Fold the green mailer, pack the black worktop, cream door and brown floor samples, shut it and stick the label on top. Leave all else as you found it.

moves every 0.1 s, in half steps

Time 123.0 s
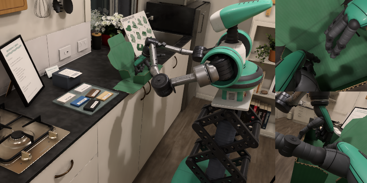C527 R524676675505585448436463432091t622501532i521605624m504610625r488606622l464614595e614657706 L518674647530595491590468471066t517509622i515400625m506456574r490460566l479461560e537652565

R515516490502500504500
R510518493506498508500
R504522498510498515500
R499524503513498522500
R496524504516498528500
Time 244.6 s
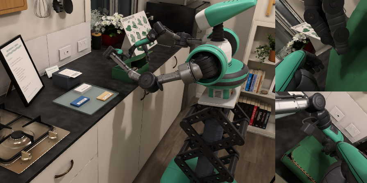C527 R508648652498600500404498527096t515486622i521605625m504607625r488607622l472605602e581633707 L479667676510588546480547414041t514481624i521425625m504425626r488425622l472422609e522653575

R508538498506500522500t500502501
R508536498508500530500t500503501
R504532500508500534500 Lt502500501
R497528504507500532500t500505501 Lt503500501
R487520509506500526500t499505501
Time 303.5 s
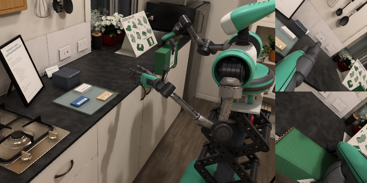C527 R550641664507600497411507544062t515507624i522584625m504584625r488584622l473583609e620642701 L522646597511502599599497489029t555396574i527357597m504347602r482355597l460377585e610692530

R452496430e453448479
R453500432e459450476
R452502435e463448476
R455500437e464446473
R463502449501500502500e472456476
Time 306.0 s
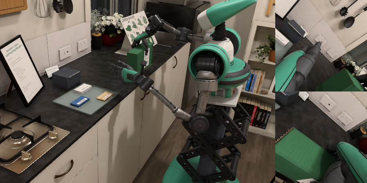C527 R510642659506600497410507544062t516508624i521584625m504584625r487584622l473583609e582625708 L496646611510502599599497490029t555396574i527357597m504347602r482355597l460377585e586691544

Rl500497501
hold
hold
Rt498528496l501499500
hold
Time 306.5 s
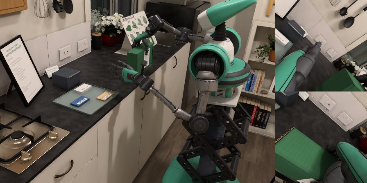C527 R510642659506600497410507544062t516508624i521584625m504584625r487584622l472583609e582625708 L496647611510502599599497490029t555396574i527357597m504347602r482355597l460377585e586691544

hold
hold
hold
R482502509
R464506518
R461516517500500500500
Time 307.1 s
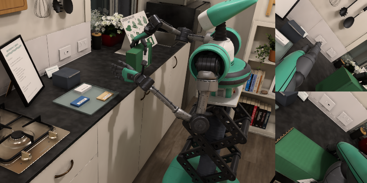C527 R507642660506600497410507544062t515508624i521584625m504584625r487584622l473584609e581625707 L497646611510502599599497490029t555396574i527357597m504347602r482355597l460377585e586691544

R472526511
R486534507
R497534504
R500520500
R502506499
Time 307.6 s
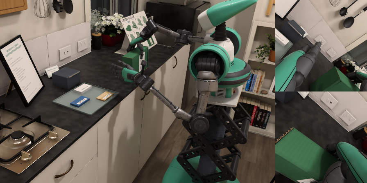C527 R503650662506600497410507544062t515508624i521584625m504584625r487584622l473584609e581629707 L497646611510502599599497490029t555396574i527357597m504347602r482355597l460377585e586691544

hold
Rl499498500
hold
R500502500
R500506500l500497501
R500510500
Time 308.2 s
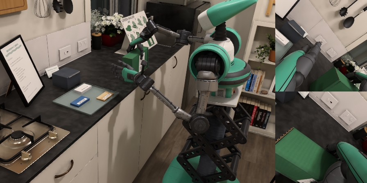C527 R503651662506600497410507544062t515508624i521584625m504584625r487584622l472583609e582629707 L497646611510502599599497490029t555396574i527357597m504347602r482355597l460377585e586691544

R502510499
R502510499
R500510500t498528496l500499500
R500510500
R500512500
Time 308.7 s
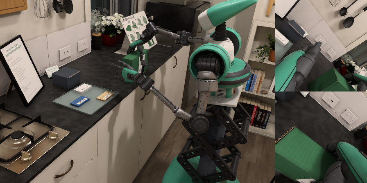C527 R503654662506600497410507543062t515508624i521584625m504584625r487584622l472584609e582631707 L497646611510502599599497490029t555396574i527357597m504347602r482355597l460377585e586691544

R500498500
hold
hold
hold
Rl501498500
hold
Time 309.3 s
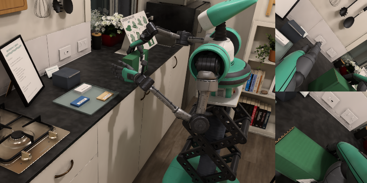C527 R503654662506600497410507543062t515508624i521584625m504584625r487584622l472584609e582631707 L497646611510502599599497490029t555396574i527357597m504347602r482355597l460377585e586691544

R500500500t498524497i500488499m500492499
Rt499510500i500495500m500497500r500498500l500499500
Rt500499500i500501500m500501500r500501500l500501500
Rt500499500
Rt500499500i500502500m500502500r500502500
Rt500499500i500502500m500502500r500503500l500503500
Rt500496500i500505500m500505500r500505500l500505500
Rt500491500i500509500m500509500r500510500l500508499
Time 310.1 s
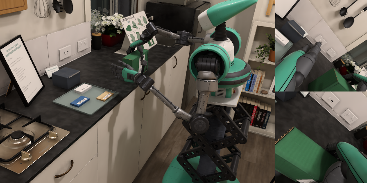C527 R503654662506600497410507544072t515502624i521589625m504589625r487589622l472589609e582631707 L497646611510502599599497490029t555396574i527357597m504347602r482355597l460377585e586691544

Rt500486499i500514500m500514500r500514500l500510497
Rt500487499m500514500r500512499l500512495
Rt500493499r500509499
Ri500504500l500506497
Rr500503500l500503498
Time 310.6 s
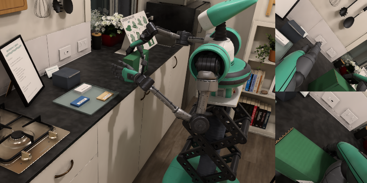C527 R503654662506600497410507544096t515488623i521604625m504604626r487604621l472602603e582631707 L497646611510502599599497490029t555396574i527357597m504347602r482355597l460377585e586691544

hold
hold
hold
R502478499
R502454499
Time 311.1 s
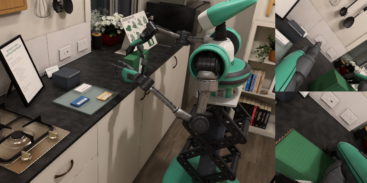C527 R503651662506600497410507544096t515489623i521603625m504604626r487605622l473600604e582630707 L497646611510502599599497490029t555396574i527357597m504347602r482355597l460377585e586691544

R500442500
R500444500
R500444500
R503444505
R514452524490502507500
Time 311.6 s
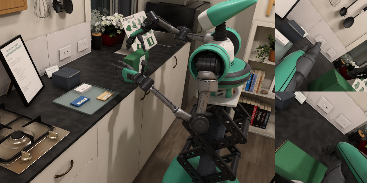C527 R503636663506600496410507543096t515489623i521603625m504604626r487605622l473600604e580623705 L496646611510502599599497490029t555396574i527357597m504347602r482355597l460377585e586691544

R526462549481506516500
R538476568472508520500e568528569
R542486575470508521500e582536571
R542490575469508522500e590542565
R540492572469506522500e592542555
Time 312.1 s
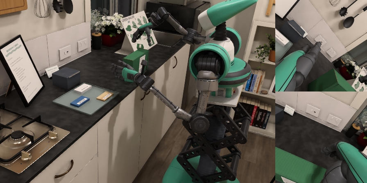C527 R511631678487596475412501548096t515489623i521603625m504604626r487605622l473600604e597630721 L497646611510502599599497490029t555396574i527357597m504347602r482355597l460377585e586691544

R540496567469506522500
R537504562469508522500
R534512555469508522500
R531520549469508522500
R530524548469508522500
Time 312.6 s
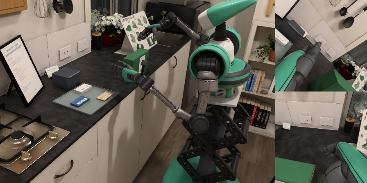C527 R521633694464579450416497555096t515489623i521603625m504604626r487605622l473600604e623641730 L497646611510502599599497490029t555396574i527357597m504347602r482355597l460377585e586691544

R529526546469508522500
R529526546469508524500
R531524545471508523500
R528522540474508520500e595470498
R522518531477506516500
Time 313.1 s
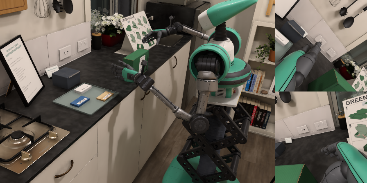C527 R528638704447556436421495561096t515489623i521603625m504604626r487605622l473600604e651640731 L497646611510502599599497490029t555396574i527357597m504347602r482355597l460377585e586691544

R512510519487504509500
hold
hold
R499500498500500500500
hold
Rt500501500
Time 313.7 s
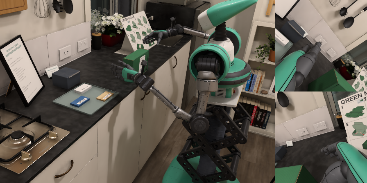C527 R528638706445552434422496562096t515489623i521603625m504604626r487605622l473600604e656637731 L497646611510502599599497490029t555396574i527357597m504347602r482355597l460377585e586691544

Rt517511503i500506498m500504500
Rt545536498i502517492m500517497r500508498l498504498
Rt559565481i504532481m500531490r498522491l495510494
Rt540585460i505536472m501539481r497527486l491517488
Rt501582454i504525479m501527484r496524485l490516486
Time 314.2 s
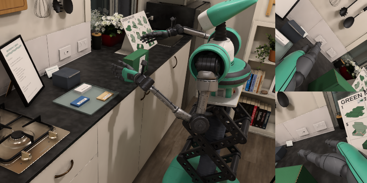C527 R528638706445552434422496562070t576548608i524631610m504635617r486625614l468609599e656637731 L497646611510502599599497490029t555396574i527357597m504347602r482355597l460377585e586691544

Rm500514489r497519485l492513487
Rt481525485i501504495m500507493
Rt489508496m500505495r499507493l498504495
Rt493504499
Re493526495
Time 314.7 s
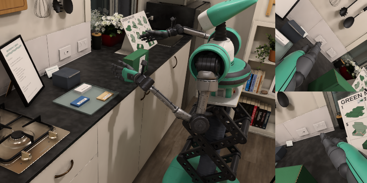C527 R528638706445552434422496562028t557603575i526640601m504653602r482645598l460623585e656637731 L497646611510502599599497490029t555396574i527357597m504347602r482355597l460377585e586691544

Rm500501499e485556487
Rt499500500r500500499e477574480
R499498498t501500499e472578474
Rt500500499e464578468
R499498498e460576464
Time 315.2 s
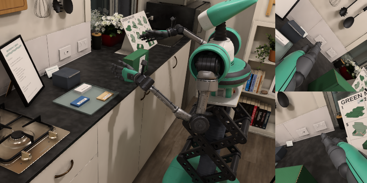C527 R528638706445552435422496563028t556604574i526640601m504653602r482645597l460623585e650655725 L497646611510502599599497490029t555396574i527357597m504347602r482355597l460377585e586691544

Re456574459
R499498498r500500501e451568455
Re449562451
R499498498501498502500e446556449
R499498498e459538462
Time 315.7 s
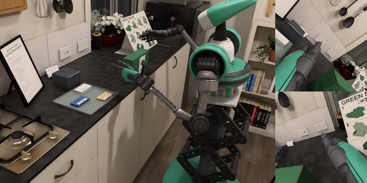C527 R528639706445551434422496562028t555604574i526640601m504653602r482645598l460623585e637672713 L497646611510502599599497490029t555396574i527357597m504347602r482355597l460377585e586691544

Rr500500499e480516483
hold
Rr500500499
hold
L501500502
R504510485495502507500 L514510515503500505500e518498487
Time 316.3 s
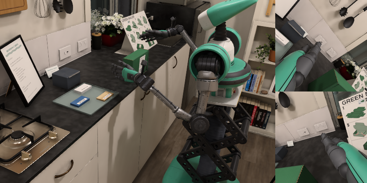C527 R528638706445551434422495562028t555604574i526640601m504653602r482645597l460623585e635674711 L497646611510502599599497490029t555396574i527357597m504347602r482355597l460377585e586691544

R510522466487504515500 L531522536505502511500e538494473
R516534450482504522500 L547534550507502514500e548492472
R518536442479506526500 L552536557510502515500e551492482
R517542438476506528500 L551538558510502515500e542492486
R517540438477506529500 L543534552507502514500e535496498
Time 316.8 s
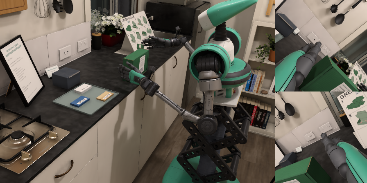C527 R531646693434529431426491567028t555604574i526640601m504653602r482645597l460623585e646687691 L508654624512496599599510489030t555396574i527357597m504347602r482355597l460377585e597690539

R517542438477504529500 L535528543504502509500e521496498
R517540438477504529500 L526518534503500505500e508496489
R513538440477506527500e562498432 L521514530502500504500e502496490
R509536442482504522500e558488469 L518514527502500504500
R500530451489502514500e537488489 L511510519
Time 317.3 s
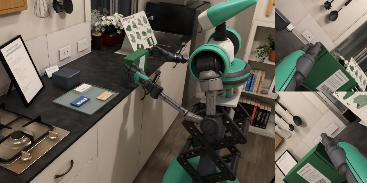C527 R535656677427499431432486572028t555604574i526640601m504653602r482645597l460623585e662689670 L514659633512494599598516489030t555396574i527357597m504347602r482355597l460377585e600689538

R493522463495502509500e513496491
R489516468500500504500e501500493
R489514468502498504500e497502495
R492508479e496502497
R496502493e497502499
